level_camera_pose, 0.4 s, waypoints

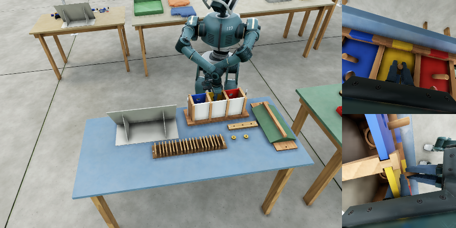R 250 1095 1270, 0 100 0, -15 0 99, 9. L 243 1124 1306, 11 64 -76, 99 0 15, 12. Base. Camera 1203, -4 69 72, 100 5 0
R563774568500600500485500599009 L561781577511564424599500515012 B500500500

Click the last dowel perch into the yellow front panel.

R563774568500600500485500599000 L561781574511564424599500515000
